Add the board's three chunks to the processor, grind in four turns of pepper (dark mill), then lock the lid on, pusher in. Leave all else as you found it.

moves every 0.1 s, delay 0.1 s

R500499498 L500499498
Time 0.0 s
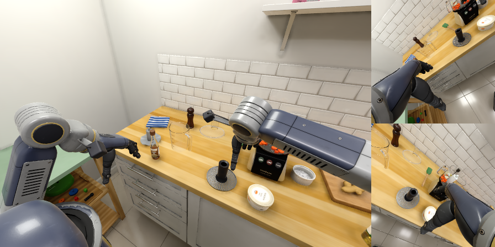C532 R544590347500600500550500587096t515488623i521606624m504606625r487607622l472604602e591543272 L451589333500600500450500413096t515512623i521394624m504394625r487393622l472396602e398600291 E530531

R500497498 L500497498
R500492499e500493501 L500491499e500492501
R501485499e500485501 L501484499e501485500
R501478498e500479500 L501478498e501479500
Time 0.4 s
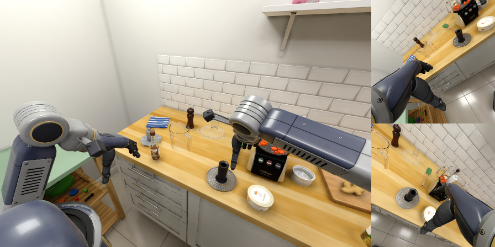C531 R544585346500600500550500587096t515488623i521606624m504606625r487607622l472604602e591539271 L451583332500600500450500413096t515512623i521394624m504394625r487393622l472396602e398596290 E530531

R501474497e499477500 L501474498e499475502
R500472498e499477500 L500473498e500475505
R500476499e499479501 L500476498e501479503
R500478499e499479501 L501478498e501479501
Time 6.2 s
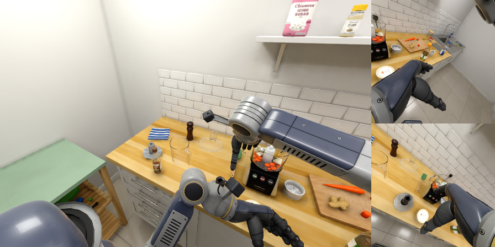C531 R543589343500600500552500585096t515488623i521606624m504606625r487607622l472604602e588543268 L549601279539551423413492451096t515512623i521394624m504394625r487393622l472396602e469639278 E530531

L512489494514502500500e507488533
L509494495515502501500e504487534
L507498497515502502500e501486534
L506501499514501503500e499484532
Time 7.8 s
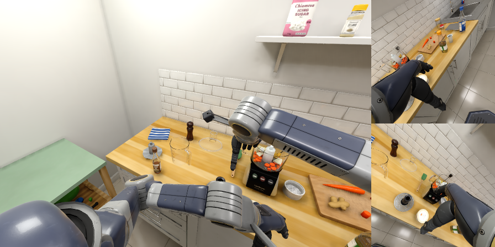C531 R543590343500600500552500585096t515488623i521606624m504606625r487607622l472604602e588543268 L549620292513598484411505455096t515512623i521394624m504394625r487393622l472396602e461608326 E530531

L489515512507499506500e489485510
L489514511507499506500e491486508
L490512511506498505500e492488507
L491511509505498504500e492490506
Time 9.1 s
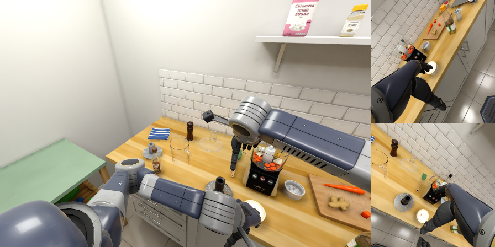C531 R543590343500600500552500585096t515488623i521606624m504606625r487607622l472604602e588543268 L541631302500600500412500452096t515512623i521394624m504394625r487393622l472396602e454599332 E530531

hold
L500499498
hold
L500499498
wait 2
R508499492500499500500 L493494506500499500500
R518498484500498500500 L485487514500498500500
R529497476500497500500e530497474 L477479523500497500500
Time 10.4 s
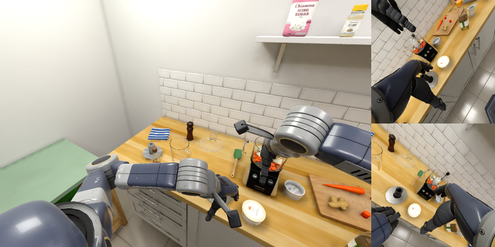C531 R561588328500600500546500589096t515488623i521606624m504606625r487607622l472604602e604542252 L526618319500600500416501446096t515512623i521394624m504394625r487393622l472396602e436593331 E530531

R546497463500495500500e532525451 L463469538500495501500
R547498464499495500500e527527449 L463469538500495501500
R546498463499496500500e521531450 L464469538500495500500
R545497463500496500500e515529449 L464469538500494500500
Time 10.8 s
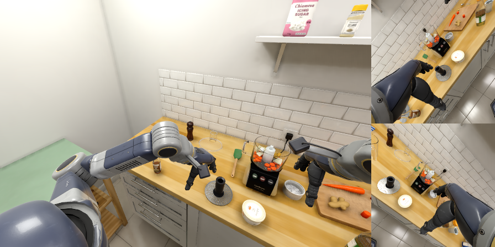C531 R584587310500600500539500592096t515488623i521606624m504606625r487607622l472604602e620554223 L508602339500600500421500439096t515512623i521394624m504394625r487393622l472396602e417586325 E530531

R545497463500496500500e509522446 L463469537500494500500
R545498463499495500500e504519446 L464470536500495500500
R545497463499495500500e499518450 L468473532500496500500
R542497466500496500500e497517458 L475479525501497501500
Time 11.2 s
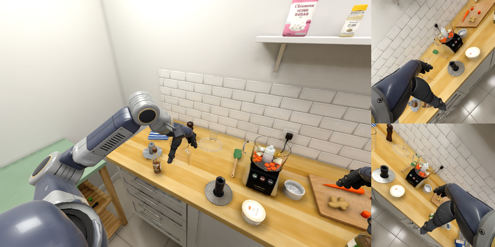C531 R600586296500600501533500594096t515488623i521606624m504606625r487607622l472604602e621562205 L495591353501600500425501433096t515512623i521394624m504394625r487393622l472396602e411582322 E530531

R538498469500497500500e494515466 L483486518501497501500
R530499476499497500500e495512476 L491492509
R520499483e496505485
R509499491500499500500e498503494
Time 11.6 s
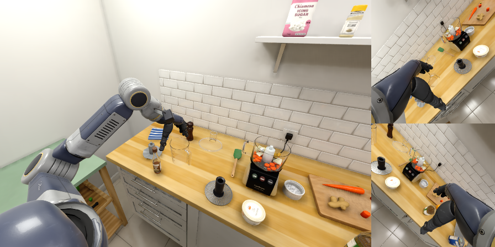C531 R620587291499600500526500596096t515488623i521606624m504606625r487607622l472604602e626569196 L492586364500600500429500429096t515512623i521394624m504394625r487393622l472396602e413579323 E530531

R502499497
hold
hold
hold
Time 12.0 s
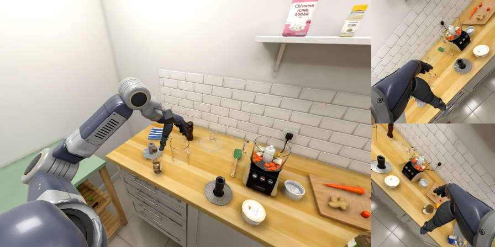C531 R617585282499600501528500596096t515488623i521606624m504606625r487607622l472604602e618569187 L489585360500600500428500431096t515512623i521394624m504394625r487393622l472396602e409578321 E530531

hold
R499499498
hold
R499499498
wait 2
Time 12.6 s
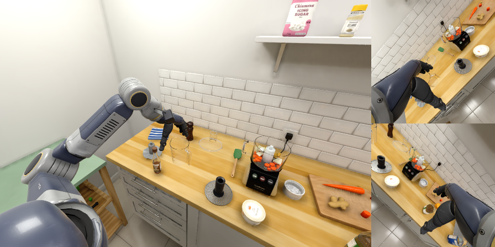C531 R617585282499600500528500596096t515488623i521606624m504606625r487607622l472604602e618569187 L489585360500600500428500431096t515512623i521394624m504394625r487393622l472396602e409578321 E530531

hold
Lr500502500
Li501500500m501500500r500520501l501508504
Li502500500r501551487l503537506
Li502500500m502500500r502561457l507561486
Lr502540448l506552460
Lr502513464l504525456
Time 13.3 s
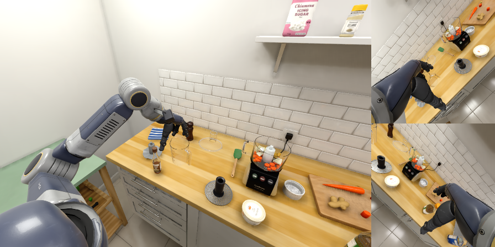C531 R617585282499600500528500596096t515488623i521606624m504606625r487607622l472604602e618569187 L489585360500600500428500431096t515512623i523395624m505394625r488447605l475437606e409578321 E530531

Lr501501488l500503472
Lr500500498l500500492
Lr500500498l501500498
Rr500499500 Lr500499497l501500498
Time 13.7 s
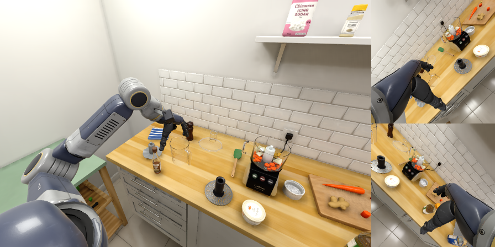C531 R617585282499600500528500596096t515488623i521606624m504606625r487607622l472604602e618569187 L489585360500600500428500431096t515512623i523394624m506394625r490460569l479462562e409578321 E530531

Ri501500500m501500500r500480501l501492504 Lr500500498l500499498
Ri502500500m502500500r501448487l503463506 Lr500500498
Ri502500500r502438457l507439486
Rr502460448l506448460
Rr502488463l504475456
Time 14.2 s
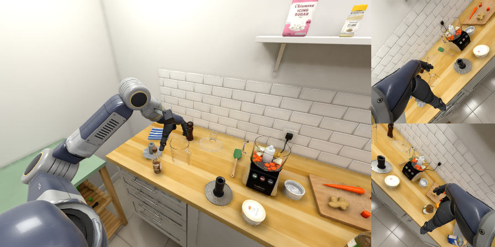C531 R617585282499600500528500596096t515488623i523605624m506606625r489552605l475563606e618569187 L489585360500600500428500431096t515512623i523394624m506394625r490460566l479461560e409578321 E530531

Rr501499488l500497472
Rr500500498l500500492
Rr500500498l501500498 E498501
Rr500500498l501500498 E481510
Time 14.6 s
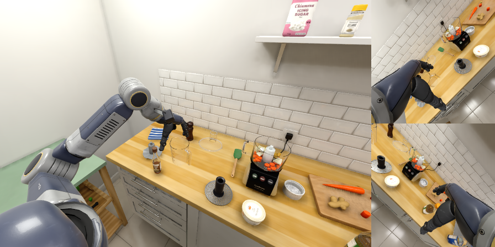C531 R617585282499600500528500596096t515488623i523606624m506606625r490540570l479538562e618569187 L489585360500600500428500431096t515512623i523394624m506394625r490460566l479461560e409578321 E530531

Rr500500498l500501498 E452526
Rr500500498 E422541
E406550
E412547
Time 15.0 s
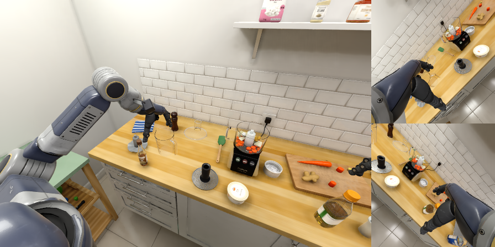C535 R608584297499600500515500599096t515488623i523606624m506606625r490540567l479539560e623568203 L471584356500600500438500422096t515512623i523394624m506394625r490460566l479461560e397577307 E520536

E439533
hold
hold
hold
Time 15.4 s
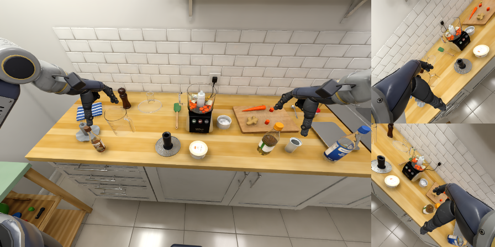C545 R581579333499600500480500598096t515488623i523606624m506606625r490540566l479539560e627563250 L432580342500600500469500405096t515512623i523394624m506394625r490460566l479461560e379572270 E502546

hold
hold
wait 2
B504497500
B512492500
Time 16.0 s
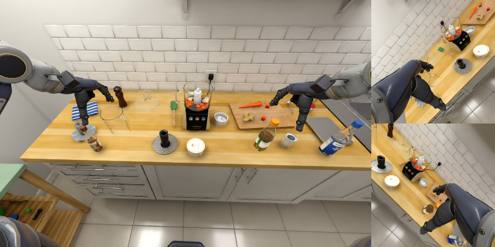C546 R578579335499600500477500597096t515488623i523606624m506606625r490540566l479539560e626563253 L429579340500600500471500404096t515512623i523394624m506394625r490460566l479461560e378572267 E502546

B521485501
B530478501
B538472501
B545468501
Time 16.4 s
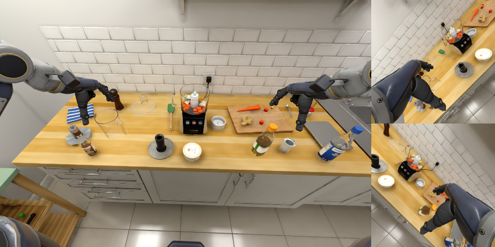C546 R580582342500600500478499598096t515488623i523606624m506606625r490540566l479539560e627567258 L431583347500600501471501404096t515512623i523394624m506394625r490460566l479461560e379576273 E502546

B549464501
B551463501
B552462501
B551463501
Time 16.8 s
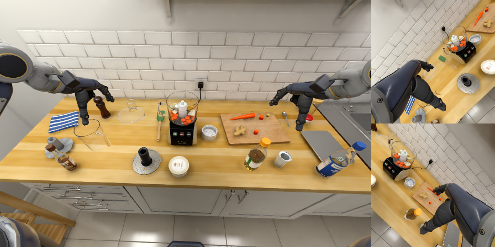C546 R582579340499600500478500598096t515488623i523606624m506606625r490540566l479539560e626563254 L432579346500600500470500405096t515512623i523394624m506394625r490460566l479461560e379572270 E502546

B548465501
B543469501
B537474501
B529479500
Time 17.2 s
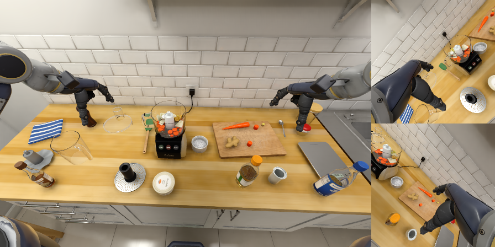C546 R584580338499600500478500598096t515488623i523606624m506606625r490540566l479539560e629563252 L434579344499600500470500405096t515512623i523394624m506394625r490460566l479461560e381572268 E502546

B521485500
B511492500
hold
hold
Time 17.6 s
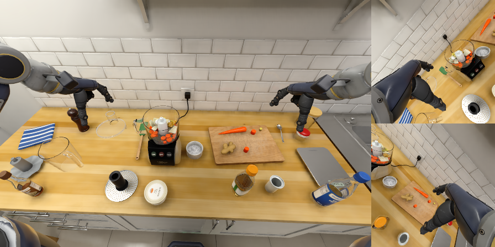C547 R579581337499600500477500597096t515488623i523606624m506606625r490540566l479539560e626565254 L429581342499600500471500404096t515512623i523394624m506394625r490460566l479461560e378574267 E502546

hold
hold
hold
hold
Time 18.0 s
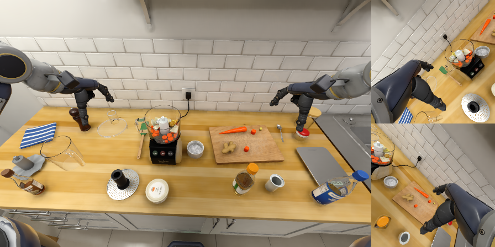C546 R578581331499600500477500597096t515488623i523606624m506606625r490540566l479539560e627565250 L429581336500600501471500404096t515512623i523394624m506394625r490460566l479461560e379574263 E502546

hold
hold
hold
hold
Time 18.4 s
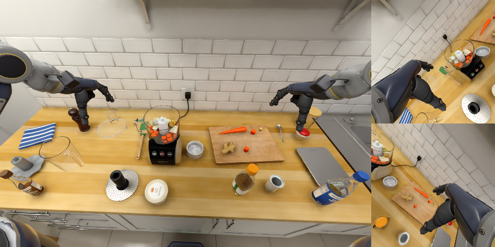C546 R580580338499600500479500598096t515488623i523606624m506606625r490540566l479539560e626564255 L430580345500600500470500405096t515512623i523394624m506394625r490460566l479461560e379573272 E502546

R500502499 L500502499
R500509500e500509502 L501509500e501509501
R500517500e500516501 L501517500e501517501
R500522499e500521500 L500522499e500521500
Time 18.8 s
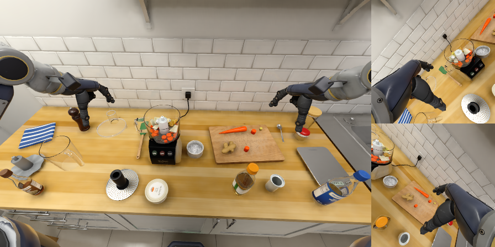C546 R583581337499600500477500597096t515488623i523606624m506606625r490540566l479539560e631564255 L433582342500600500471500404096t515512623i523394624m506394625r490460566l479461560e383573268 E502546

R500522498e500522500 L499522498e500522500
R500519498e500521501 L499518498e500520501
R500512498e500515503 L500511499e500514503
hold
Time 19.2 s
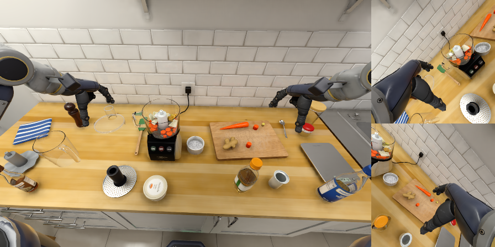C546 R582585335499600500478500597096t515488623i523606624m506606625r490540566l479539560e629568253 L432585341500600500471500404096t515512623i523394624m506394625r490460566l479461560e381577267 E502546

R500499499
hold
L500501498
hold
